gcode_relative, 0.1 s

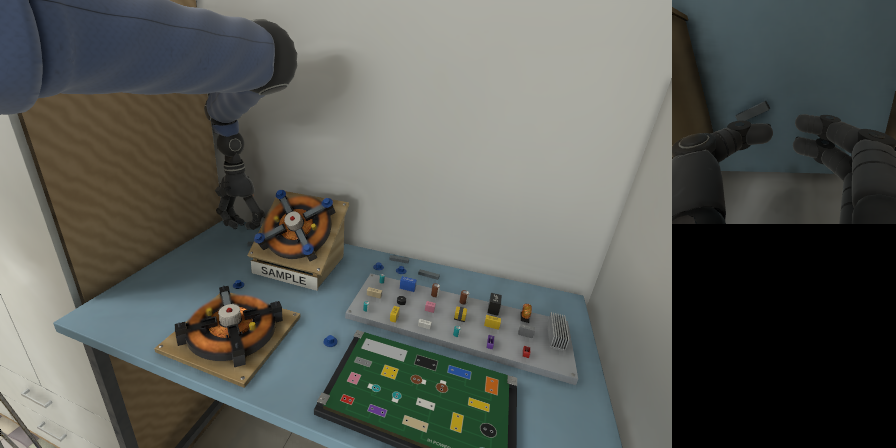R 839 124 47, 0 -7 -100, -6 100 -7, 24, tips 0 -25 158, 15 22 160, -15 22 159. Base. Camera 87 -697 583, 76 48 -44, 54 -84 1

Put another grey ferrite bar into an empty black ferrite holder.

G91 G1 X1.9 Y-1.1 Z0.1 A0.3 B0.0 C-4.2 S22.6
